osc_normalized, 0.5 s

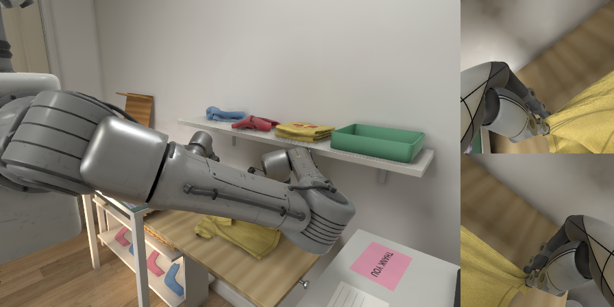R 711 -161 828, -14 -1 -99, 99 3 -14, 0, tips 17 42 135, 26 54 136, 5 53 136, -11 51 131. L 700 137 830, -14 0 -99, -99 -3 14, 0, tips 17 -40 136, 27 -56 136, 4 -57 136, -12 -52 131. Base. Camera 2 -589 1299, 70 66 -29, 69 -72 2

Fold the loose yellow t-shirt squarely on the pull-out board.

[0.261, 0.001, -0.248, 0.000, 0.000, 0.000, 1.00, 0.000, 0.000, 0.000, 0.000, 0.000, 0.000, 0.000, 0.000, 0.000, 0.000, 0.000, 0.000, 0.260, 0.002, -0.247, 0.000, 0.000, 0.000, 1.00, 0.000, 0.000, 0.000, 0.000, 0.000, 0.000, 0.000, 0.000, 0.000, 0.000, 0.000, 0.000, 0.000, 0.000, 0.000]
